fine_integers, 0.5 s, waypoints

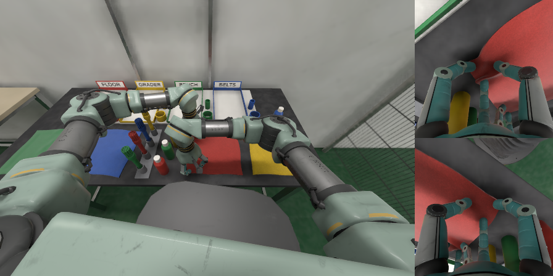R 361 111 836, 1 -7 -100, -14 99 -7, 43, tips 0 -34 146, 24 14 145, -24 13 145. L 520 133 837, 1 -7 -100, 14 -99 7, 37, tips 0 29 147, 22 -13 146, -22 -12 145. Base. Head 8 52. Camera 100 11 1383, 61 9 -79, 14 -99 0
36138,11149,83628,-2206,31246,-1063,4270,0,-3364,14641,2389,1403,14498,-2354,1264,14512,52009,13334,83689,30596,2177,93,3735,0,2932,14652,2211,-1319,14558,-2206,-1169,14545,0,0,0,1409,9078

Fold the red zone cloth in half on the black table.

36125,11186,83605,-2229,31263,-1079,545,0,-1596,14054,622,308,13709,-492,336,13711,52035,13391,83672,30606,2193,79,5497,0,3032,14652,3211,-1819,14758,-3218,-2123,14912,1,-5,1,1404,9075
